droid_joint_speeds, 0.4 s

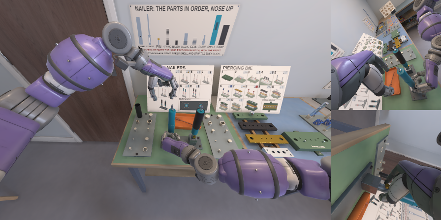R joints 90 37 -107 117 -33 -40 21, 488 41 855, 93 14 -34, -15 99 0, 16, tips 15 25 125, 16 70 126, 6 43 74, -10 40 66. L joints 100 42 -52 103 90 -78 -11, 518 82 1054, 2 -5 -100, -40 92 -5, 47, tips 15 -16 125, 24 -77 125, 6 -78 126, -10 -41 65. Torso joints 409. Base. Head 10 42. Camera 176 14 1296, 73 13 -67, 17 -99 0

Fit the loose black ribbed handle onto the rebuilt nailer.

[0.01, 0.00, 0.00, 0.01, 0.01, -0.01, -0.01, 0.83, 0.000, 0.000, 0.000, 0.000, 0.000, 0.000, 0.000, 0.000, 0.000, 0.000, 0.000, 0.000, -0.16, 0.12, 0.00, -0.58, 0.15, 0.10, -0.77, 0.52, 0.000, -0.002, 0.000, 0.000, 0.000, 0.000, 0.000, 0.000, 0.000, 0.000, 0.000, 0.000, -0.004, 0.000, 0.000, 0.000, 0.00, 0.00]
